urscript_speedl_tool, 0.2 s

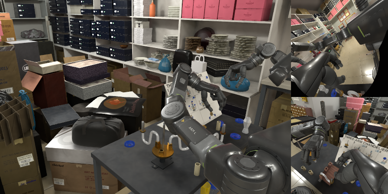R 435 332 1036, -28 86 -42, -82 0 57, 23, tips 15 28 125, 23 66 125, 6 66 126, -10 40 66, -21 39 59. L 323 405 915, 34 92 -19, -84 39 37, 27, tips 15 -26 124, 23 -68 126, 7 -68 125, -10 -40 66, -21 -39 60. Base. Camera 666, 0 36 93, 100 -1 0

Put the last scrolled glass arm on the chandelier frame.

speedl(in_tool([0.000, 0.000, 0.000, 0.00, 0.00, 0.00]), a=5) # right
rq_move(193) # right
set_thumb([0.000, 0.000, 0.000]) # right
set_index([0.000, 0.000, 0.000]) # right
set_middle([0.000, 0.000, 0.000]) # right
set_ring([0.000, 0.000, 0.000]) # right
set_little([0.000, 0.000, 0.000]) # right
speedl(in_tool([-0.038, 0.003, 0.042, -0.18, -0.05, 0.21]), a=5) # left
rq_move(182) # left
set_thumb([0.000, 0.000, 0.000]) # left
set_index([0.000, 0.000, 0.000]) # left
set_middle([0.000, 0.000, 0.000]) # left
set_ring([0.000, 0.000, 0.000]) # left
set_little([0.000, 0.000, 0.000]) # left
set_base([0.000, 0.000, 0.00])
